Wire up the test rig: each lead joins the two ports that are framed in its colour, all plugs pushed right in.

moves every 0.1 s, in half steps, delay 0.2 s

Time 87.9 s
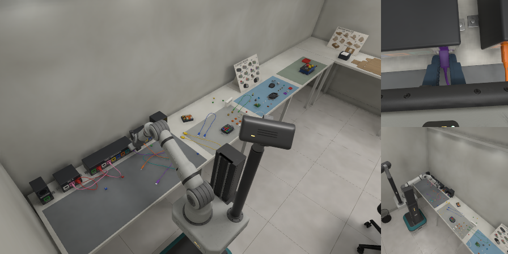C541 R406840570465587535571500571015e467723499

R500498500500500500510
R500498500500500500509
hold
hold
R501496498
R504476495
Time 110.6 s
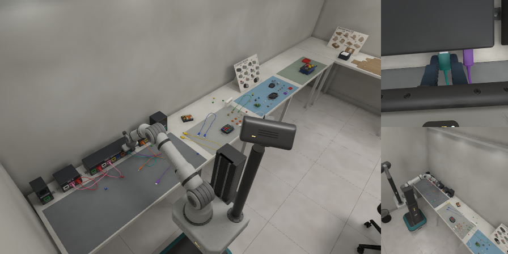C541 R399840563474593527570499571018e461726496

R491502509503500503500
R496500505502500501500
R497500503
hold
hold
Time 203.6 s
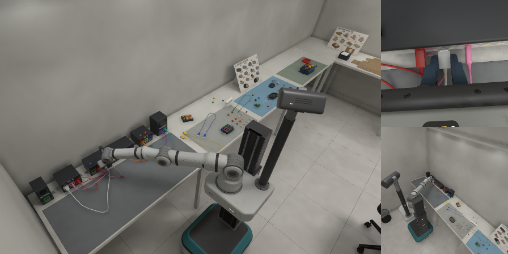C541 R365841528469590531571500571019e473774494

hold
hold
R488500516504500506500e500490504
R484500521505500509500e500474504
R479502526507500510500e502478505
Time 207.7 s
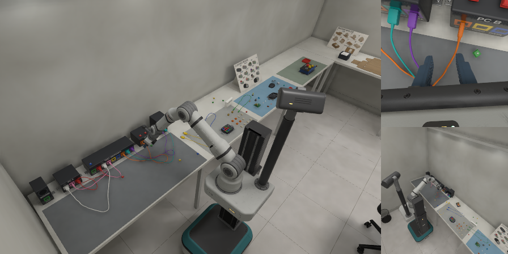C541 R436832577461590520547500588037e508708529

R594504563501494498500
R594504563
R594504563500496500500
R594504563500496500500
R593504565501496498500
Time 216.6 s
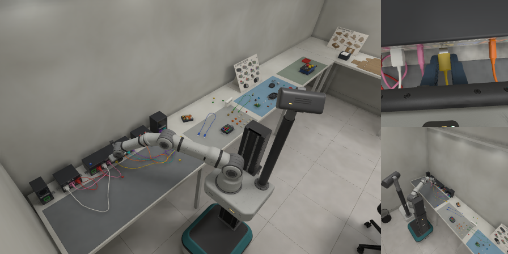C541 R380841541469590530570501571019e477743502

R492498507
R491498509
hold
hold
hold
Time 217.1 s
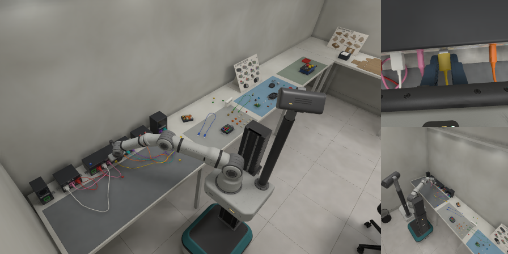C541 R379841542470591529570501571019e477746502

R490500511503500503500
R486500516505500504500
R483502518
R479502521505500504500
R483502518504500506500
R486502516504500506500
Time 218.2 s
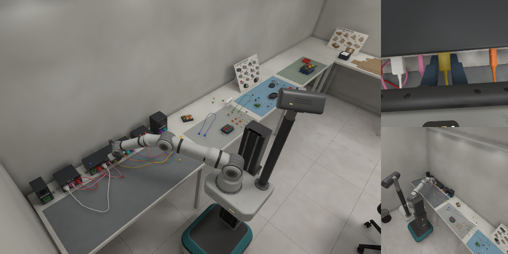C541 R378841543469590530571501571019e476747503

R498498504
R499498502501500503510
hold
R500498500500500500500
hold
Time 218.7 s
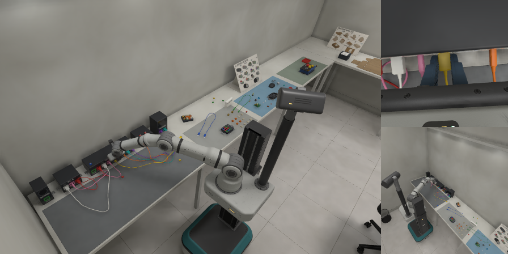C541 R378841543469590530571501571020e476747503

R501496498
R504476495
R513454495
R538444498500506500500
R566448506500512500503
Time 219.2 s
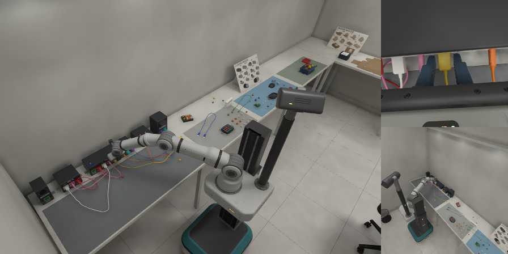C541 R379839542469590530571500571029e477745502

R592466516500520500500
R607484525500524500504
R616498530498526499500
R616502530498526499500
R616504531500526500500
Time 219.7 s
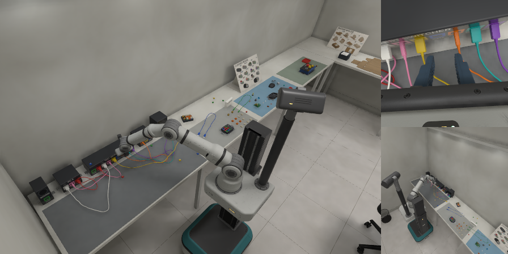C541 R400829546473590535580501560033e486718504

R615506533501526498504
R614506539499526497500
R611504545498528499500
R608502552500530500500
R606504558500530500500
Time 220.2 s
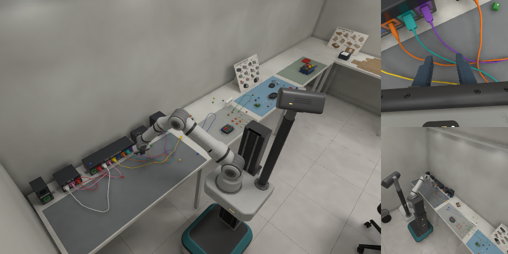C541 R427830553481590539591501542037e494708508

R603504563501530498500
R599504568499530497503
R597504571500530500500
R594504574500530500500
R591504580501530498500
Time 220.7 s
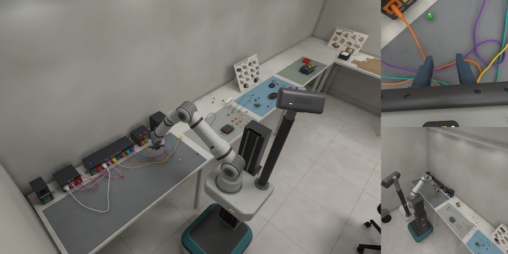C541 R454831569492590542599501517037e504702517

R588504582501530498500
R585504583500530500500
R582502584500530500500
R580502585500528500500
R572504582500526500500
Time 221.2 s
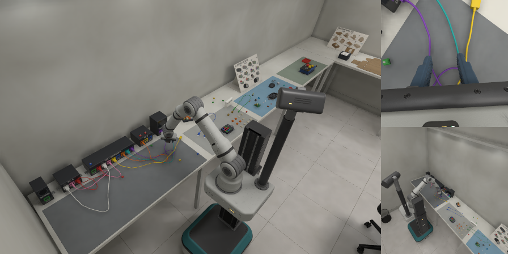C541 R479832591505591542599501487040e515703532

R557502568500522500500
R540502547501516498500
R520500524501510498500
hold
hold
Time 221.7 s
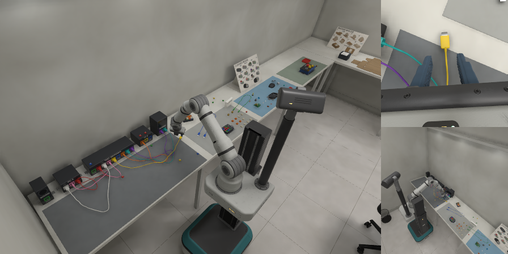C541 R494833608512591540595501469040e521706540

R500500500
R502502501500498500497
R503516508
R505532518500498500500
R505552527500498500496
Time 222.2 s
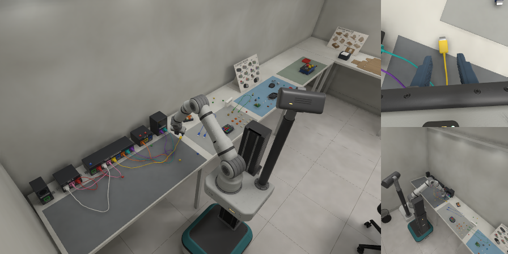C541 R494833609513591540595501468040e521707541

R505562531500498500500
R506560525500498500500
R504548515500498500500
R502530505
R500516500
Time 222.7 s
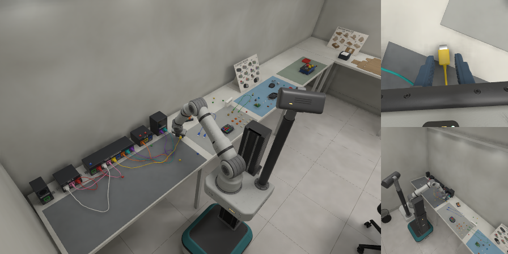C541 R496847615513591540595500469033e520719548

hold
hold
hold
R500506500500500500468
hold
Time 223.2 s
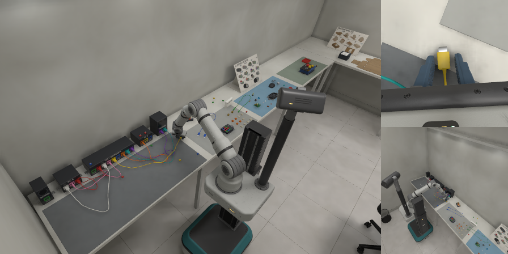C541 R496849616512591540595501469032e520720549

hold
R503506499499500497500
hold
hold
hold
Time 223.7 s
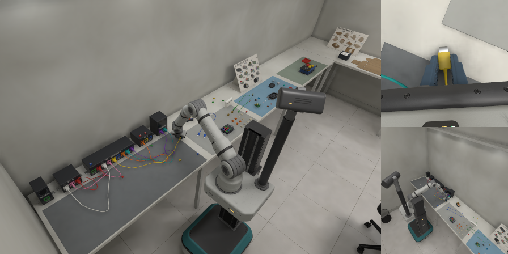C541 R495849616512590541595501470019e520721549

hold
R498484499498496499500
R486462502499492497500
R457442507501480498500
R433440507501470498500
R412442505502460501500
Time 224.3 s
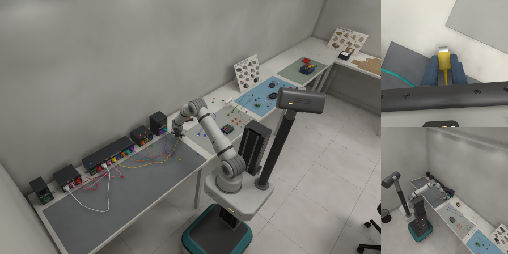C541 R492843616510590541597500476019e520717547

R402450497502454501500
R397458481502448501500
R395468465502446501500
R397476450502446501500
R404482440502448501500
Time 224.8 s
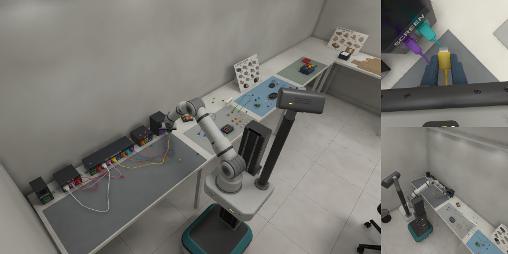C541 R467831613492590543598500518019e515712540

R409488434502450501500
R413496431502452501500
R417506435500454500500
R427518444500460500500
R443534461500470500500
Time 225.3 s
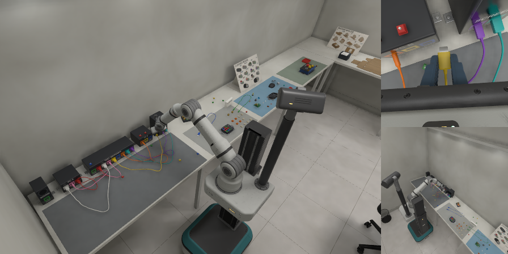C541 R446828599475589538584500555019e509711533

R458546476502478501500
R476550491
R489544499499496502500
R497526503
hold
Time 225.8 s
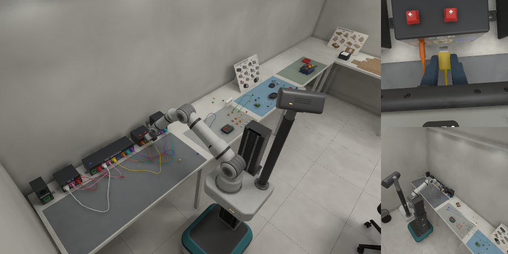C541 R434839591468589532571500571019e502720533

R500500500
hold
hold
R499502502501500498500
R496502505
R493502506
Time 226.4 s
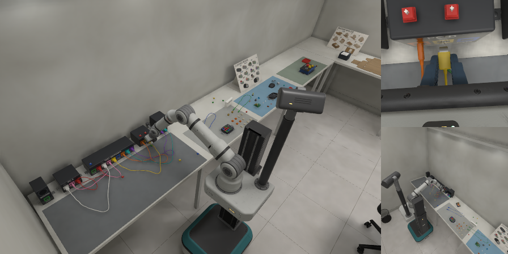C541 R433841592468589532570500571019e502721533

R492500507
R495500506
R495500506
R492500507
R491500509
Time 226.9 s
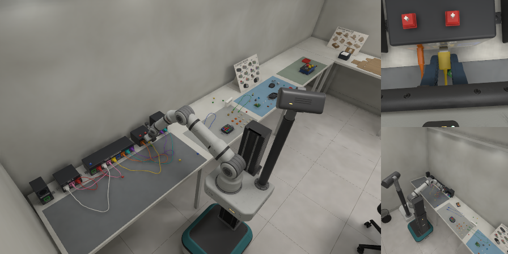C541 R432841593468589532570499571019e501723533

hold
R495502506
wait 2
R491502509503500503500
R487502514
R484504517503500503500
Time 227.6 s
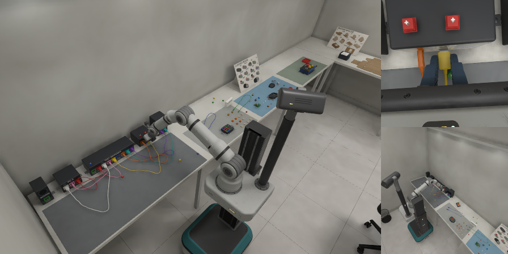C541 R431841594468589532570499571019e501724534

R480504519505500504500
hold
hold
R491502509502500501500
R496500505500500500500
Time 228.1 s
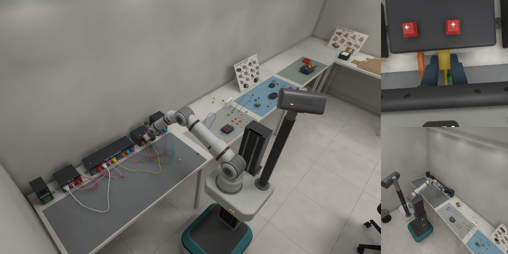C541 R430841595468589533570499571019e500725534

R497500503
hold
hold
R499500502500500500500
R500500500500500500510
hold
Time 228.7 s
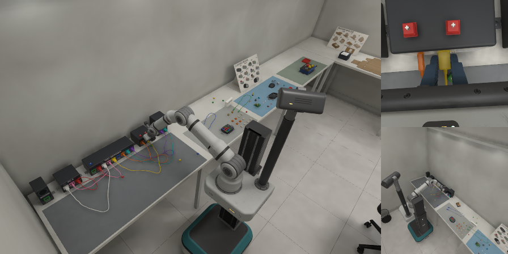C541 R430841595468589533570499571019e501724534

hold
hold
R501496498
R504476495
R511454494
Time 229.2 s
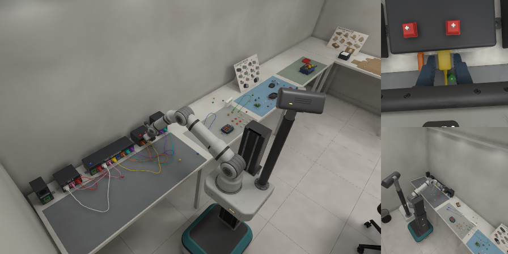C541 R430841595468589533570499571029e501724534

R531438499500498500500
R556438508498494499500
R578446521498492499500
R594460530500492500503
R601470534500490500500
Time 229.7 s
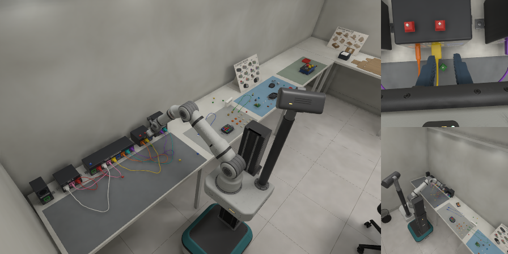C541 R441827596467589531568500573029e509710533

R602476536501490498504
R601478538501486498500
R602482536499482497500
R605488535498474499500
R605494535500464500500
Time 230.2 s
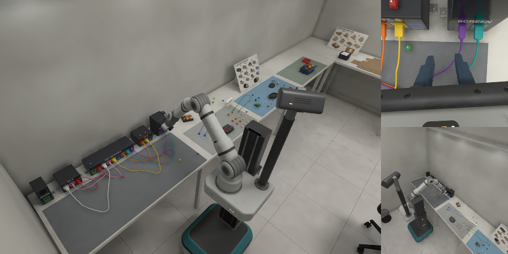C541 R467821605464589527560499580033e526701538

R603500534500454500500
R602504532499448497503
R603508530499442497500
R601512529501438498500
R598514530501436498500
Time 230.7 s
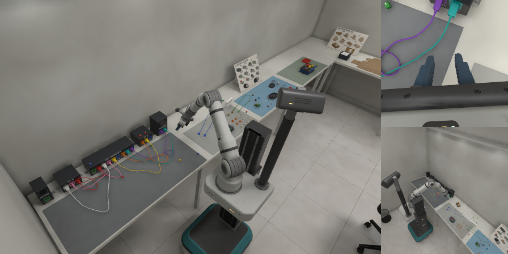C541 R494821614457590510523500597036e543701548

R596516527499436497500
R592516525499436497500
R588518523501436498500
R584520523501436498500
R584520523501436498500
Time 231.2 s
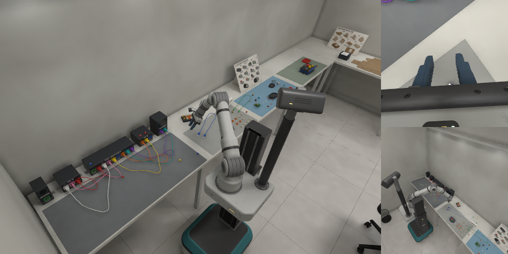C541 R516824620458590488471500596036e554710558

R582520523501436498500
R580520522501436498500
R576520522501438498500
R572520520501442498500
R559516516501454498500
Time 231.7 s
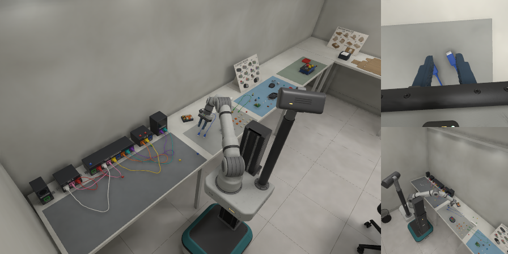C541 R540830627474590466420500560036e563729568

R541512512501468498500
R522506506501482498500
hold
hold
hold
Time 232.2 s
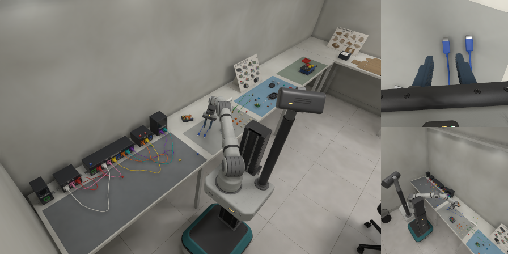C541 R549832630484591461407500538036e565736571

R494516493500500500497
R489534486499500502493
R484552477
R483560475
R487556481
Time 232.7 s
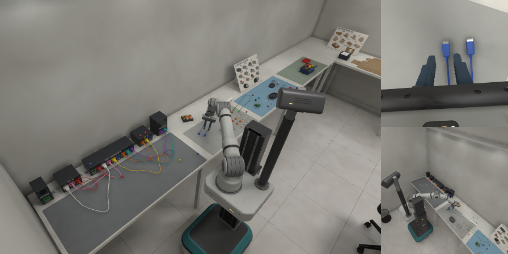C541 R548837628484591461407500538029e565737571

R492546490500498500500
R497532497
R499518497
hold
hold
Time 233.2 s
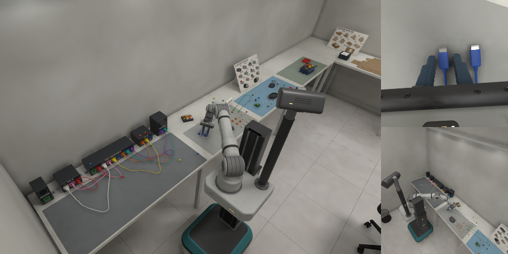C541 R545849624484590460407500537029e563742572

R500502500500500500471
hold
hold
R498502499
hold
hold
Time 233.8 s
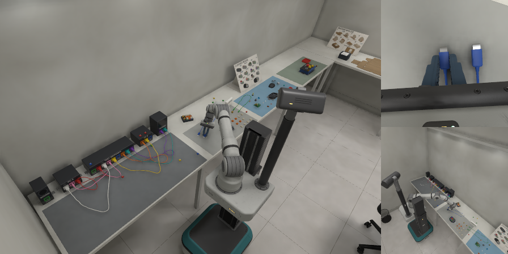C541 R546849624484591461407500537015e563743572

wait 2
R489478499500506500500
R476456500500512500500
R450436499500526500500
R427434497500538500500
R406436498500548500500
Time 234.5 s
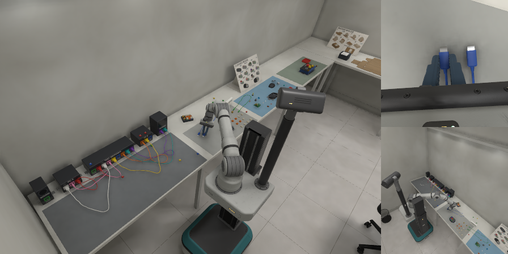C541 R543845624483591461409500540015e562739571

R394444495500554500500
R389456488500558500500
R386466480499560502500
R385476473501562503500
R385482471502562501500
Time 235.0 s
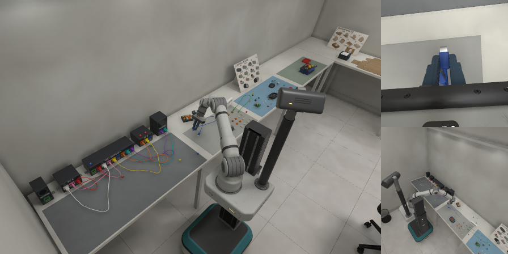C541 R520830623469591472434500575015e554724565

R387488468500562500500
R388492466500562500500
R389496464499560502500
R390498462499560502500
R392500461500560500500
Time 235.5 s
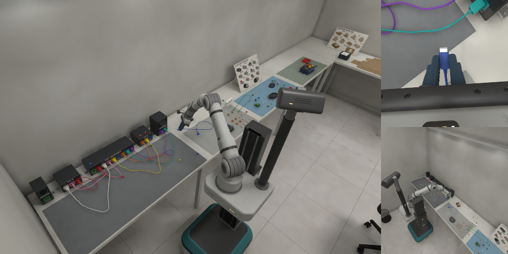C541 R487826614458591495489500599015e537710553

R393500459502560501500
R399500462502556501500
R406502465500554500500
R414508471499548502500
R424514474499544502500
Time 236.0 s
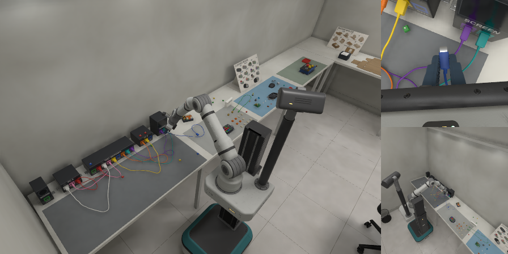C541 R460826604461591517540499592015e521708541

R433524478499538502500
R443538485500530500500
R456550491500522500500
R474552499500514500500
R489544504
